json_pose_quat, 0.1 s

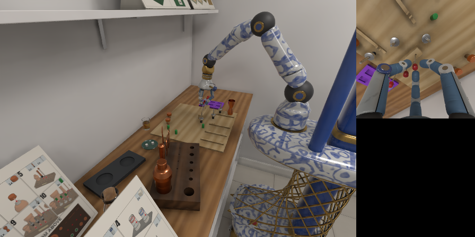R 534 -3 121, 5 8 -100, 86 50 8, 21, tips 0 -19 147, 16 9 146, -16 9 146. Base. Camera 44 969 616, 50 -71 -49, -82 -57 -1
{"arm": {"position": [0.534, -0.003, 0.121], "rotation": [0.000, 0.499, 0.865, 0.045], "gripper": 0.021, "thumb": [0.000, -0.019, 0.147], "index": [0.016, 0.009, 0.146], "middle": [-0.016, 0.009, 0.146]}, "base": [0.000, 0.000, 0.000]}

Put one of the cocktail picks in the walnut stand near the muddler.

{"arm": {"position": [0.534, -0.004, 0.121], "index": [0.016, 0.010, 0.146], "middle": [-0.016, 0.010, 0.146]}}
